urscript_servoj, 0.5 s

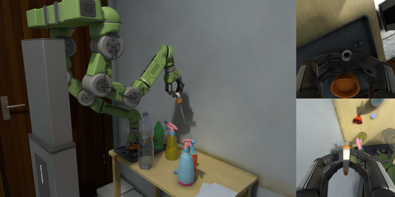R joints 7 -19 72 84 63 -148 -107, 519 -240 420, 41 0 -91, -87 32 -39, 9, tips 18 -10 146, 18 15 146, -18 13 145, -18 -12 145. L joints -34 -9 43 36 24 -83 28, 392 -11 11, 0 0 -100, -87 50 0, 20, tips 18 19 130, 18 -16 130, -18 -13 128, -18 13 128. Torso joints 839. Base. Camera -505 -1035 681, 69 69 -22, 71 -71 -1
servoj([0.1261, -0.3320, 1.2524, 1.4662, 1.1037, -2.5789, -1.8654]) # right
rq_move(237) # right
set_thumb([0.018, -0.010, 0.146]) # right
set_index([0.018, 0.015, 0.146]) # right
set_middle([-0.018, 0.013, 0.145]) # right
set_ring([-0.018, -0.012, 0.145]) # right
servoj([-0.5904, -0.1500, 0.7476, 0.6294, 0.4185, -1.4562, 0.4882]) # left
rq_move(215) # left
set_thumb([0.018, 0.019, 0.130]) # left
set_index([0.018, -0.016, 0.130]) # left
set_middle([-0.018, -0.013, 0.128]) # left
set_ring([-0.018, 0.013, 0.128]) # left
set_torso([0.839])
set_base([0.000, 0.000, 0.0000])

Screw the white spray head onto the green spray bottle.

rq_move(255) # right
set_thumb([0.018, 0.017, 0.129]) # right
set_index([0.018, -0.023, 0.122]) # right
set_middle([-0.018, -0.022, 0.123]) # right
set_ring([-0.018, 0.023, 0.123]) # right
servoj([-0.5282, -0.3514, 0.9888, 0.7984, 0.4887, -1.5959, 0.5996]) # left
rq_move(247) # left
set_thumb([0.018, 0.016, 0.129]) # left
set_index([0.018, -0.013, 0.129]) # left
set_middle([-0.018, -0.013, 0.129]) # left
set_ring([-0.018, 0.013, 0.129]) # left
set_base([0.000, 0.000, 0.0001])
